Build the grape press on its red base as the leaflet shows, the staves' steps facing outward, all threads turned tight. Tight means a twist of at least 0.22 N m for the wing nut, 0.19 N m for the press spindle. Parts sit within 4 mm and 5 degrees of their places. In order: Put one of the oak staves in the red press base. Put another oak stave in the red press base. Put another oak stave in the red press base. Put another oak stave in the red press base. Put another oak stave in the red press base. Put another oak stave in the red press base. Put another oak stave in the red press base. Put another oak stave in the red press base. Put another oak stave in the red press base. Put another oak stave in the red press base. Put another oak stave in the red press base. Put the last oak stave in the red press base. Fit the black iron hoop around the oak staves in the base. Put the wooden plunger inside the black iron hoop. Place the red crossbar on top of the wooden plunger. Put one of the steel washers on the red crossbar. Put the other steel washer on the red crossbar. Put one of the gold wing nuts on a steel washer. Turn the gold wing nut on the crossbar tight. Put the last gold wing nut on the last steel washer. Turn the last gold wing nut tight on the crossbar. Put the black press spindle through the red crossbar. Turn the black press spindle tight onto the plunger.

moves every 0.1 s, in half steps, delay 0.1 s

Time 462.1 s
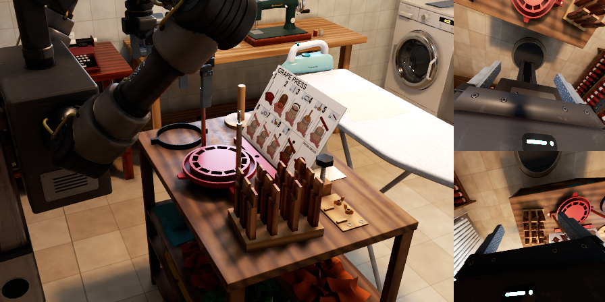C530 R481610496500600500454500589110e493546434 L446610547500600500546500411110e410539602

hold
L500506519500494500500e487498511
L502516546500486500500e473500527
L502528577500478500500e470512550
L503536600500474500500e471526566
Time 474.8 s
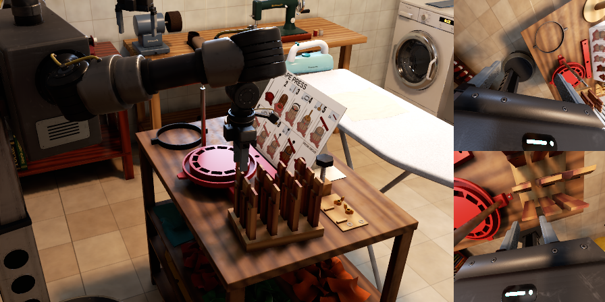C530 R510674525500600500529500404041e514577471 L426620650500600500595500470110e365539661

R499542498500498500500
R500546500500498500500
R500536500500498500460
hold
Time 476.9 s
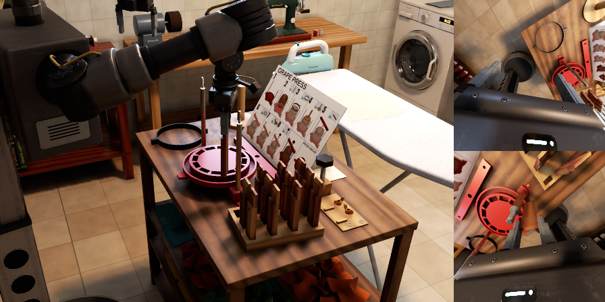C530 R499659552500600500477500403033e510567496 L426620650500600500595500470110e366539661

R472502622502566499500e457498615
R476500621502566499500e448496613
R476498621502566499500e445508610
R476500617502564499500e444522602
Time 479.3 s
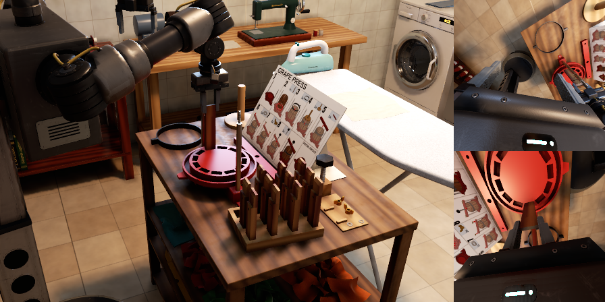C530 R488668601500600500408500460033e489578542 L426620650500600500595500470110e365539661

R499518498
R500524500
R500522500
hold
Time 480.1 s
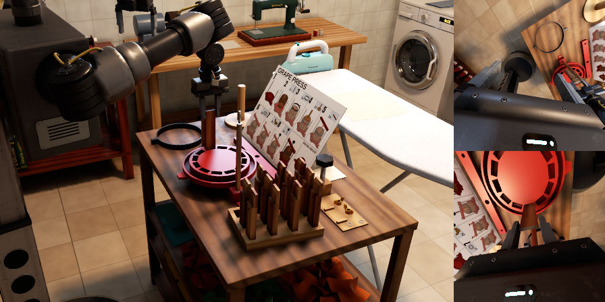C530 R488673600500600500408499460043e489581543 L426620650500600500595500470110e365539661

R500494500
R500468500
R501442496
R512428479
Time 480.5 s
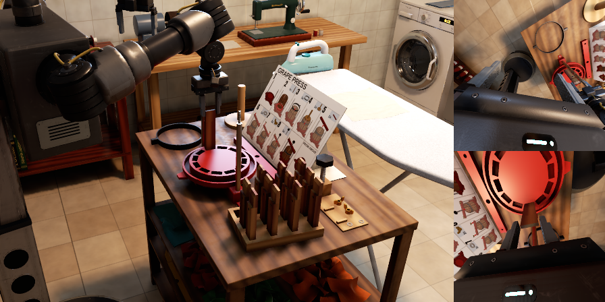C530 R488669601500600500408500460041e489580543 L427620650500600500595500470110e365539661

R529434459500502500500e520446456
R552458433500504500500
R568484411500506500500
R573500401
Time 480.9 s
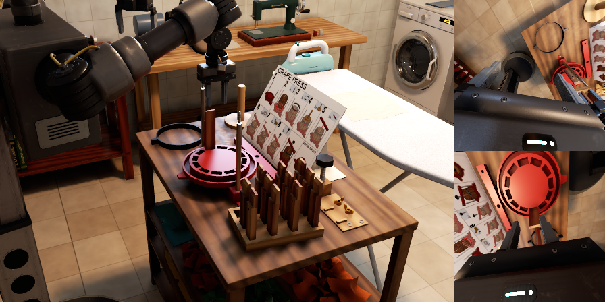C530 R495658591500600500408500461041e493570534 L426620650500600500595500470110e365539661

R573500401500504500485
R573498401498506501500e540490409
R573498401498506501500e534490409
R569500400500504500500e530494411
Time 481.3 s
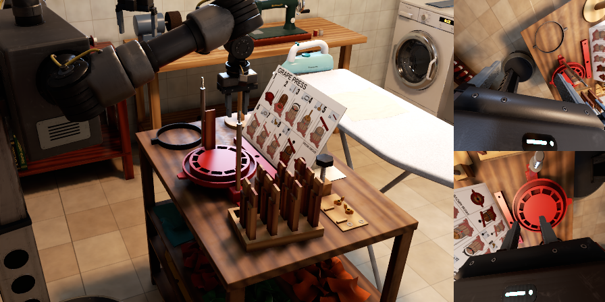C530 R510658571500600500406500465033e504569515 L427620650500600500595500470110e365539661

R566506397499504498500
R554518394499506498500
R540532389500506500500
R521544388500506500500
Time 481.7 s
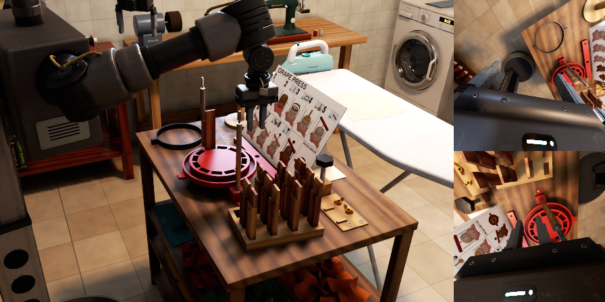C530 R522661550500600500405501468026e510569496 L426620650500600500595500470110e365539661

R508550394e514524412
R504556419498504501500
R501552449
R501534477
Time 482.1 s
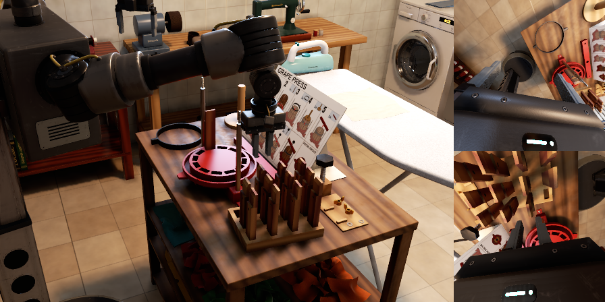C530 R524671531500600500404500471026e513574478 L426619649500600500595500470110e365539661

hold
hold
hold
hold
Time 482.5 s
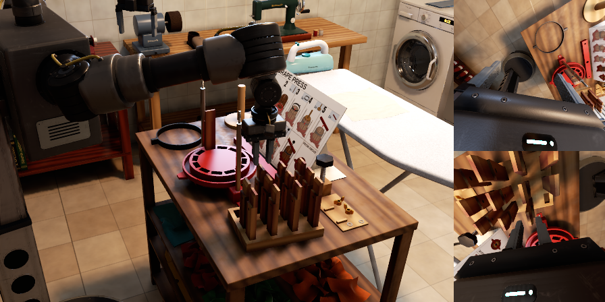C530 R525674529500600500404500471026e514577476 L426620650500600500595500470110e365539661

hold
R500524500
R497548499
R497562499
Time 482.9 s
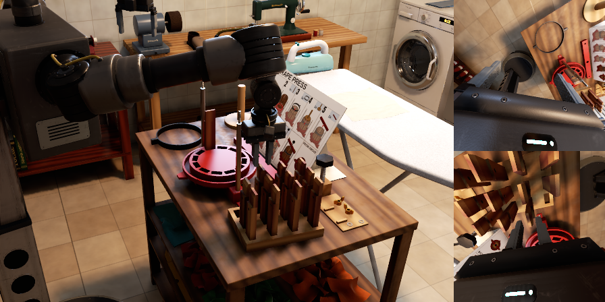C530 R524677529500600500404500471026e514578476 L426620650500600500595500470110e365539661

R499556498500500500474
R502536499
hold
hold
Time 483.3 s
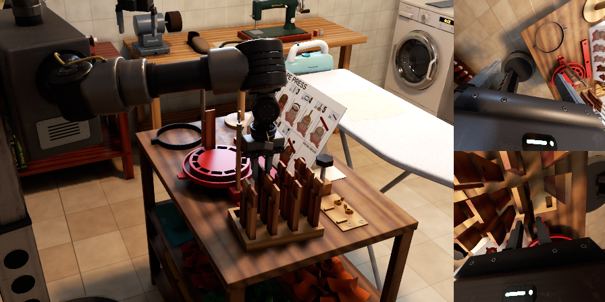C530 R524686529500600500404500471019e516585477 L427620650500600500595500470110e365539661

R498498501
hold
R500494500
R500468500
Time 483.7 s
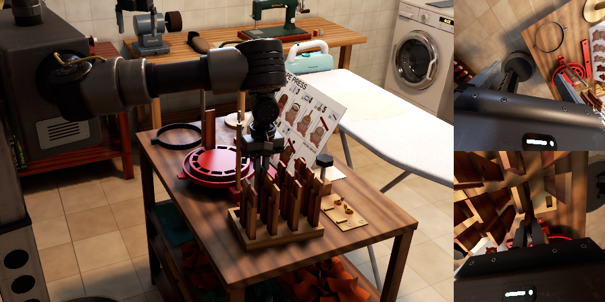C530 R524686529500600500404500471010e516585477 L426620650500600500595500470110e365539661

R498436501e491454492
R493412504
R480408511
R454418525500498500500
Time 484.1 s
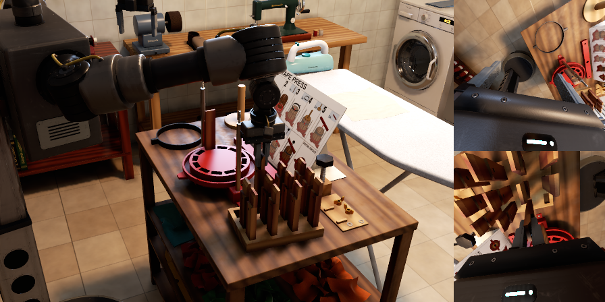C530 R523673530500600500404500471010e514578476 L426620650500600500595500470110e366539661

R425438541500496500500
R403466556498494501500e489468556
R392486568498494501500e490478579
R391498581498492501500e487488599
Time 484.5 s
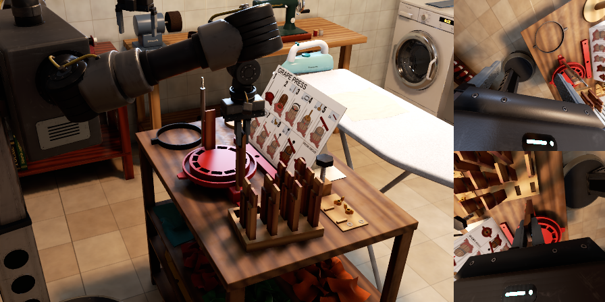C530 R508662538501600500405501468010e512569481 L426620650500600500595500470110e365539661

R398500589501492502500e482492607
R410502600501494502500
R421500607500494500500
R430500609500494500500
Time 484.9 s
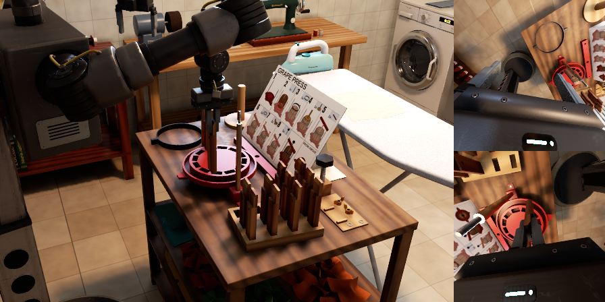C530 R488662557500600499407500464010e508567502 L426620650500600500595500470110e366539661

R440502601500494500500
R459518570e468512571
R478530536502498499500
R495526510
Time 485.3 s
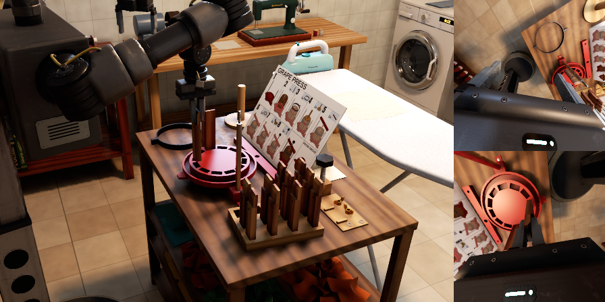C530 R478665575501600498408500461010e500569523 L426620650500600500595500470110e366539661

hold
hold
hold
R498498501
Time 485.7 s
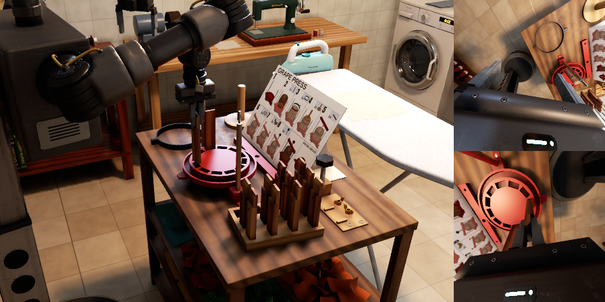C530 R478667575501600500408500460010e500571525 L427620650500600500595500470110e365539661

hold
R499500498
R499506498
R499512496
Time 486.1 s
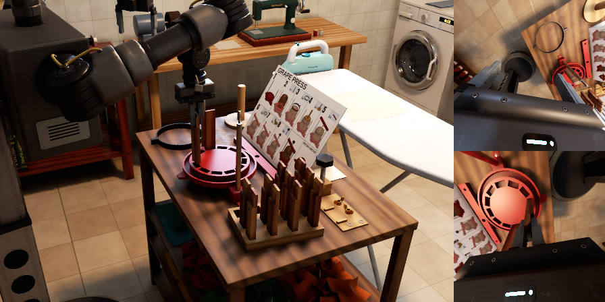C530 R477667575501600499408501460010e500571525 L426620650500600500595500470110e365539661

R499514498
R500514500
R500514500
R500512500
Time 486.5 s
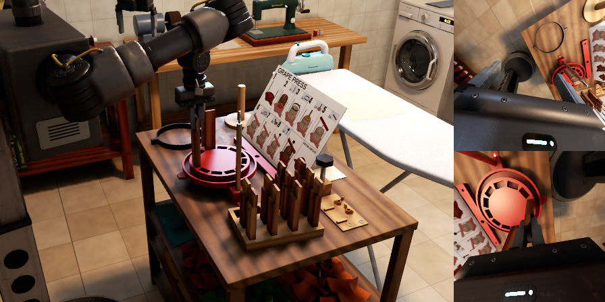C530 R477670575501600499408500460010e500573526 L426620650500600500595500470110e365539661

R499506498
hold
hold
R498500501
hold
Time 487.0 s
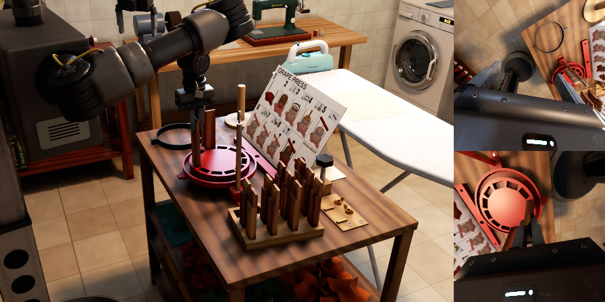C530 R477671575501600500408501460010e500574526 L426620650500600500595500470110e365539661

R500504500
R500514500
R500522500501500502500
R500524500
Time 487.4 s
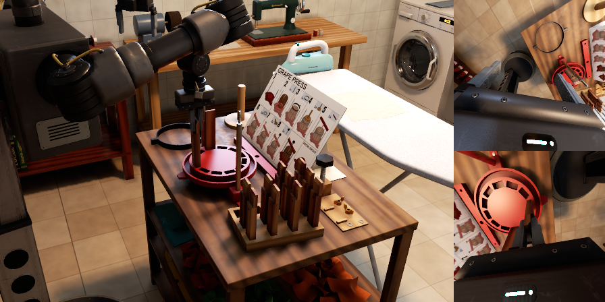C530 R477672575501600499408501460010e500575526 L426620650500600500595500470110e365539661

R500518500
hold
R498502501500500500516
hold
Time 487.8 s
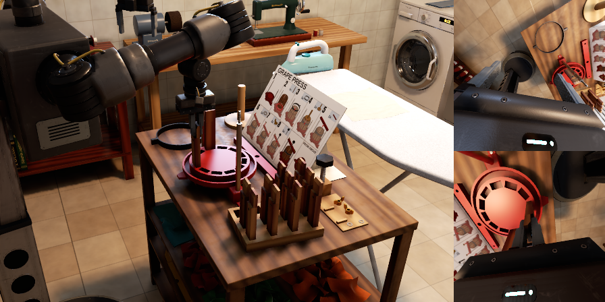C530 R478676575500600500408500460010e501578527 L426620650500600500595500470110e365539661

hold
hold
hold
R499500498
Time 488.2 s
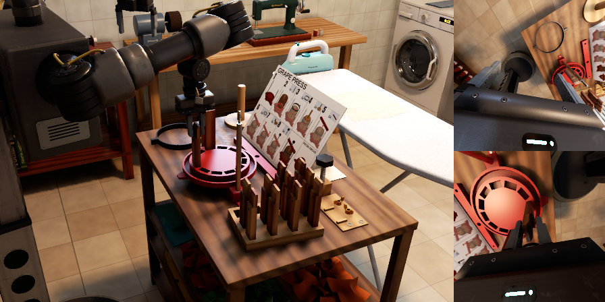C530 R477676575500600499408500460026e501578527 L426620650500600500595500470110e365539661

R499482498
R500450500
R516426497
R543424489e500440462
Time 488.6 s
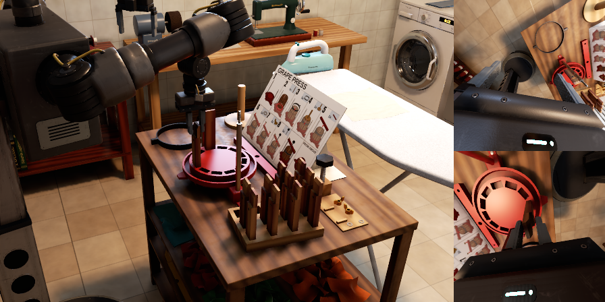C530 R477672575500600500408500460026e501575526 L426620650500600500595500470110e365539661

R575438478500502500500
R604456471500506500500
R621474464
R628486459500506500500
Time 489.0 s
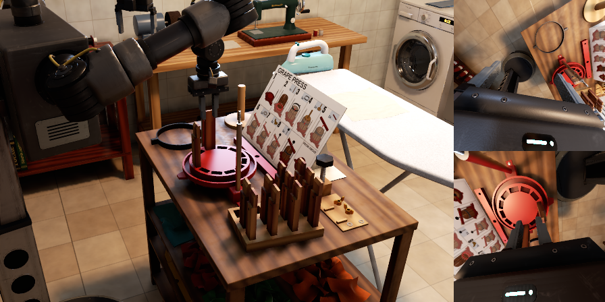C530 R490659571500600500408500462026e502566516 L426620650500600500595500470110e365539661

R620496449500506500500
R613508434500506500500e522506443
R601520422499506498500
R589532411499506498500
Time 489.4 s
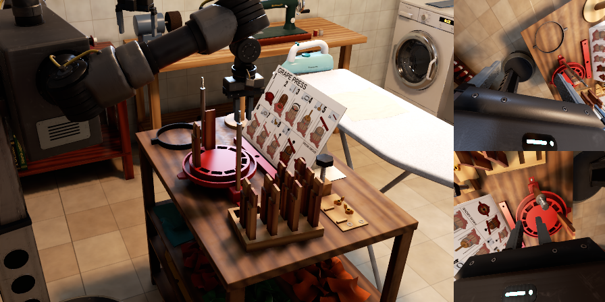C530 R515658561500600500406499465026e507567504 L426620650500600500595500470110e365539661

R579542405500506500500
R578548402500506500500
R566548416
R547552437499502498500e517546455
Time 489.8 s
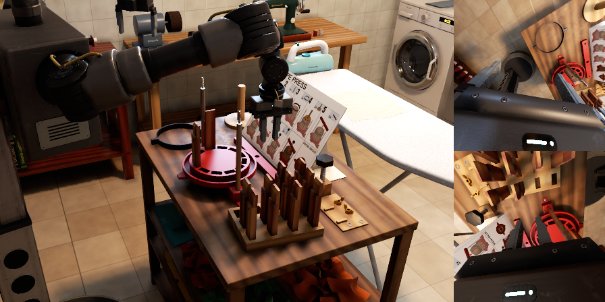C530 R532666543500600500405500469026e512572490 L426620650500600500595500470110e365539661

R528542464499502498500
hold
R502504499
hold
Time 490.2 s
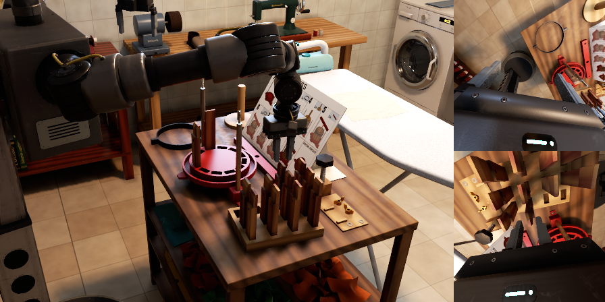C530 R539674533500600500404500471026e515579483 L427620650500600500595500470110e365539661

hold
hold
hold
R502524499
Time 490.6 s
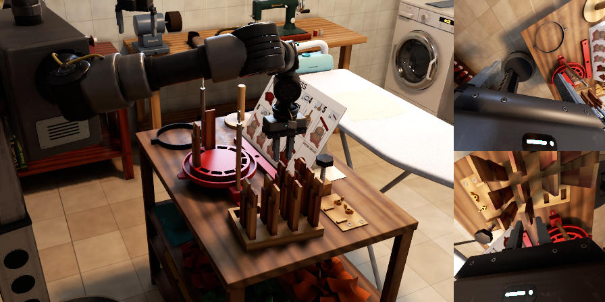C530 R539674534500600500404500471026e515579484 L426620650500600500595500470110e365539661

R500548500
R499562498
R500556500502500499474
R500536500
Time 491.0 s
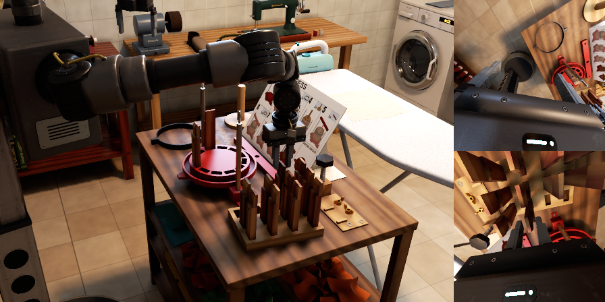C530 R539682534500600499404500471026e515584485 L426620650500600500595500470110e365539661

hold
R500500500500500500500
R497498499
hold
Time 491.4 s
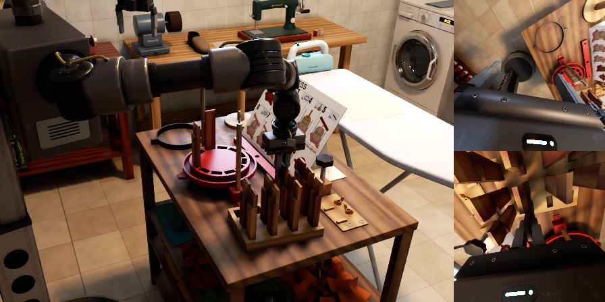C530 R539686534500600500404500471011e516587485 L426620650500600500595500470110e365539661

R500494500
R500470500
R500442500
R497420503e490444495
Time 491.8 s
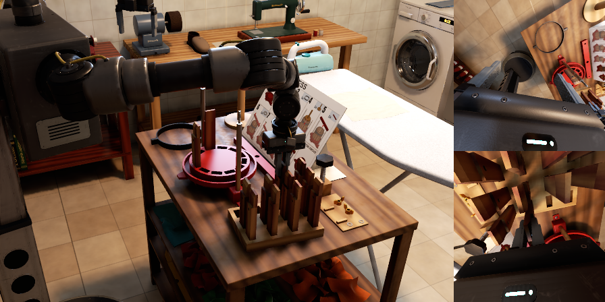C530 R539684534500600500404500471010e516586484 L427620650500600500595500470110e365539661

R488414510500502500500
R472418530500506500500
R454432553498510501500
R437458573498514501500
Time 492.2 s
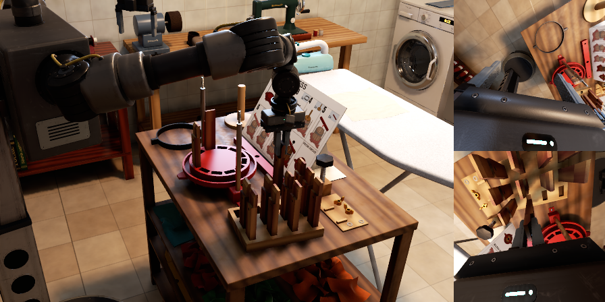C530 R537668536500600501404500473010e514575484 L426620650500600500595500470110e365539661

R424482585500516500500
R418496591500516500500e488498573
R417498594500516500500e483498583
R416500592501516502500e479504586
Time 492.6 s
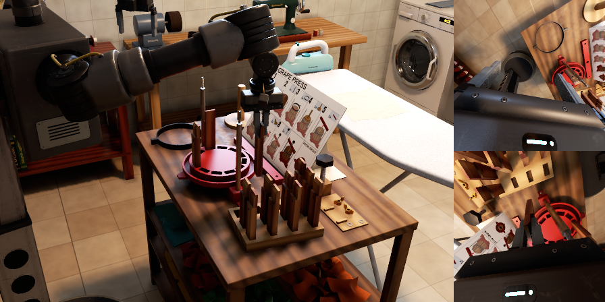C530 R523662552501600500401501483010e511573496 L426620650500600500595500470110e365539661

R416500592501516502500e475506586
R416500592500516500500e466498591
R415500590500516500500e456488592
R408500580500518500500e455490584
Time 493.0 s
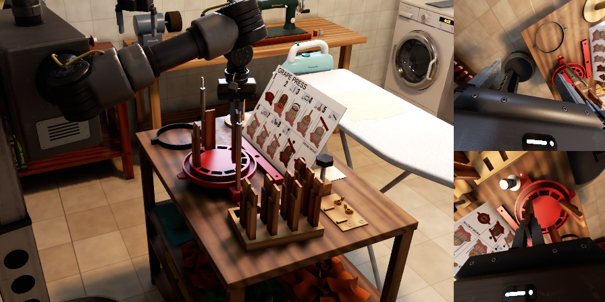C530 R506662571500600499400500494010e506573514 L426620650500600500595500470110e366539661

R399500564502518499500e461496567
R393498540502516499500
R399502518501514502500
R432516503501510502500
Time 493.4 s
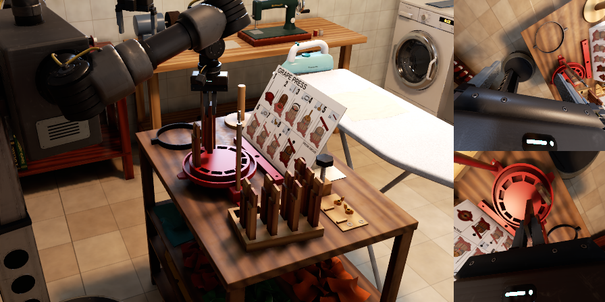C530 R486663585501600499400501507010e498572529 L426620650500600500595500470110e366539661

R466530498
R489526499
hold
hold
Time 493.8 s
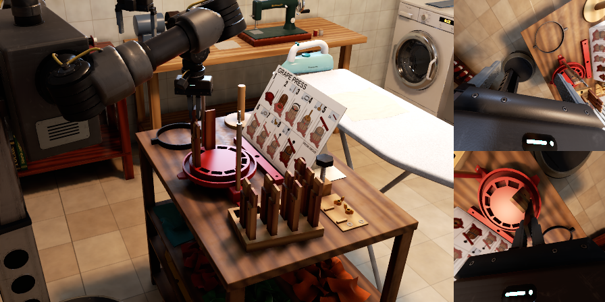C530 R476667585500600500401500511010e496575532 L426620650500600500595500470110e365539661

hold
hold
hold
R502506499
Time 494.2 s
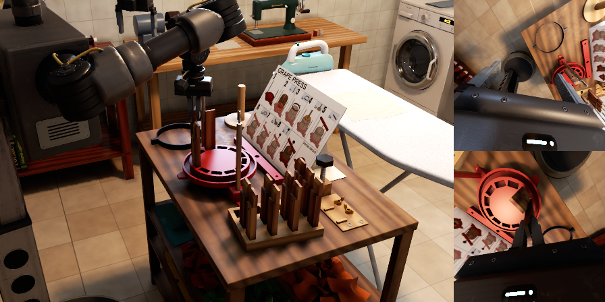C530 R476667585500600500401500511010e496575532 L426620650500600500595500470110e365539661

R502512499
R499516498
R499514498
R500512500
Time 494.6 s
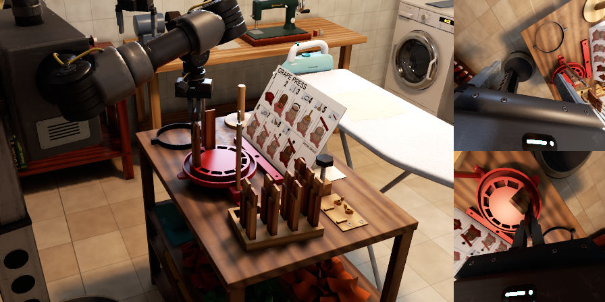C530 R476669585500600500401500511010e497577532 L426620650500600500595500470110e365539661

R500510500
hold
hold
hold
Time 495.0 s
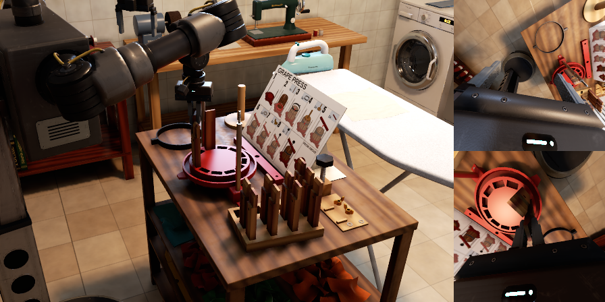C530 R476671585500600500401500511010e497578533 L426620650500600500595500470110e365539661

R499510498
R500520500
R500526500
R500522500
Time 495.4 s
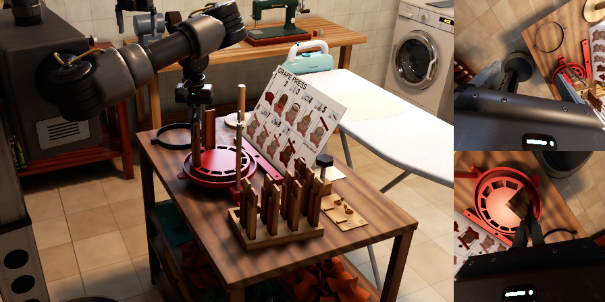C530 R476674585500600500401500511010e497580533 L426620650500600500595500470110e365539661

hold
R500504500500500500516
hold
hold
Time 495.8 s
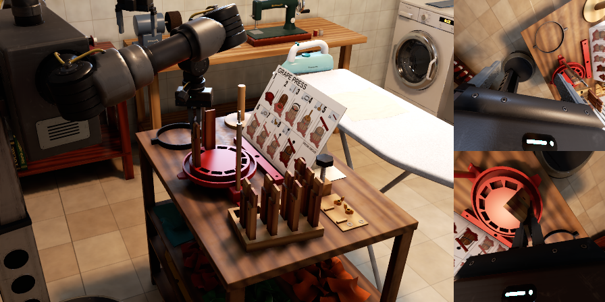C530 R476676585500600500401500511010e497582534 L426620650500600500595500470110e365539661

hold
hold
hold
R497494499
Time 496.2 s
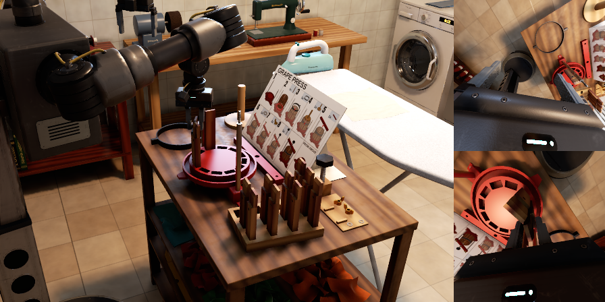C530 R476676585500600499401500511026e497582534 L426620650500600500595500470110e365539661

R497470499
R503442497e496456489
R521426487500498500500e502440472
R542430474500494500500
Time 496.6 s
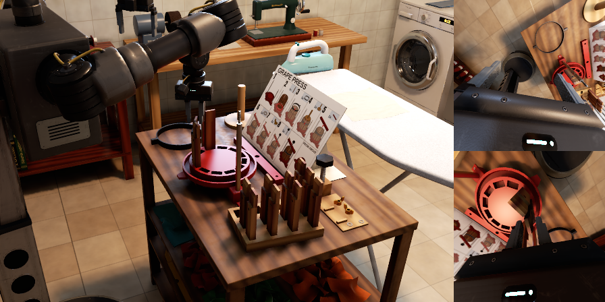C530 R477669585500600500401500511026e497578533 L426620650500600500595500470110e365539661

R570454455500490500500
R594476440500486500500
R605490435498486501500
R609492434500484500500
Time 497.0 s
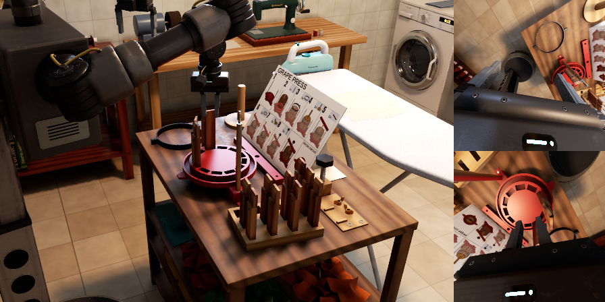C530 R491660575500600500400500503026e502570521 L426620650500600500595500470110e365539661

R605492435500484500500e526488429
R601492436500484500500
R590500448499488498500
R583512457499488498500
